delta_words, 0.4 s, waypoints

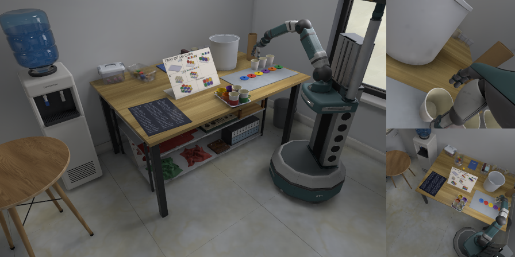R 507 806 2257, -9 100 -3, -31 0 95, 83, tips 15 -3 124, 21 96 126, 4 96 125. Base. Camera 1678, -2 56 83, 100 4 0

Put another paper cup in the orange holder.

R down 25 tipaway 0t500500500i500500499m500500500 B500500500
